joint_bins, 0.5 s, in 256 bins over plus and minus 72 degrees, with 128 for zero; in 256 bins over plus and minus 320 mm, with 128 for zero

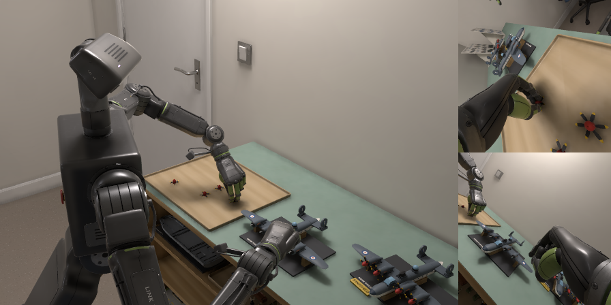R joints 3 51 -19 125 65 -25 -14, 440 -134 159, 45 47 -76, 55 53 65, 0, tips 21 44 80, 18 48 124, 6 44 74, -10 40 66, -22 38 59. L joints 74 68 -103 86 128 -42 -93, 464 336 23, 20 3 -98, -14 99 0, 4, tips 15 -36 125, 24 -55 125, 6 -55 126, -10 -41 60, -21 -41 54. Torso joints 458. Base. Camera -28 -1123 969, 28 85 -45, 95 -31 1

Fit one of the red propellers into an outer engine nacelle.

128 128 128 128 128 128 128 0 128 128 128 128 128 128 128 128 128 128 128 128 128 128 128 129 129 128 129 127 127 129 0 128 128 128 128 128 128 128 128 128 128 128 128 128 128 128 128 128 128 128
